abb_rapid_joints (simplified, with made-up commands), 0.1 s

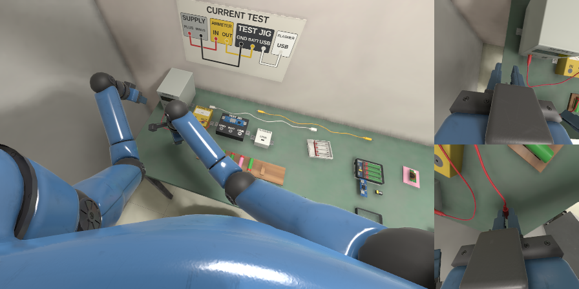R joints -47 34 71 5 -95 108, 468 225 85, 5 18 -98, -87 -48 -13, 11. L joints 28 27 88 19 -91 -35, 631 423 137, 48 -11 -87, -21 -98 1, 24. Torso joints 695. Base. Camera 95 8 782, 47 6 -88, 12 -99 0
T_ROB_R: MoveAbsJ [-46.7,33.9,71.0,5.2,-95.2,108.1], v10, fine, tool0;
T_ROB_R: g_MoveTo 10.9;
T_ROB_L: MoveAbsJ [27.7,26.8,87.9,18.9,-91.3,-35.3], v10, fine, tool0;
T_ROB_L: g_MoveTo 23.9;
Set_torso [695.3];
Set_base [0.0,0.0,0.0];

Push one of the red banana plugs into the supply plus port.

T_ROB_R: MoveAbsJ [-47.0,32.6,70.0,9.6,-93.1,116.1], v200, fine, tool0;
T_ROB_R: g_MoveTo 0.0;
T_ROB_L: MoveAbsJ [28.2,28.3,85.9,18.9,-91.1,-35.6], v80, fine, tool0;
Set_base [-0.1,0.0,0.0];
